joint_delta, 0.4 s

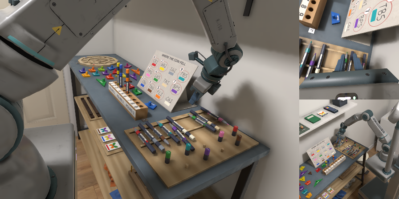R joints -12 42 7 91 32 44 53, 596 265 95, -1 46 -89, 85 47 23, 24. Torso joints 518. Base. Camera 202 -280 391, 33 84 -43, 94 -33 7

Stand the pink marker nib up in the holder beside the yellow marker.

R547564504432568460521500 B500500500
